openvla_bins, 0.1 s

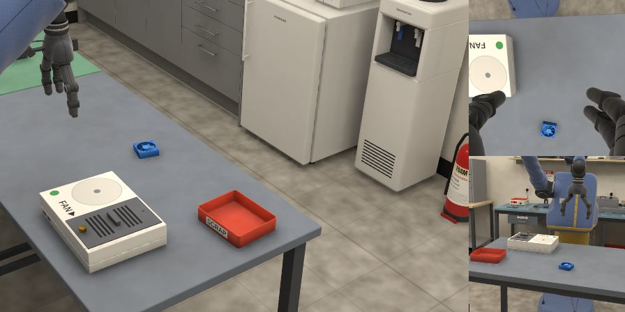R -440 -151 1748, -4 86 51, -53 -45 72, 122, tips 0 -75 177, 15 70 178, -15 70 178. Camera 1020, 5 -86 -51

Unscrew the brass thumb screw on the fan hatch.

131 134 122 128 135 132 177 128 130 128 128 125 128 128 125 128
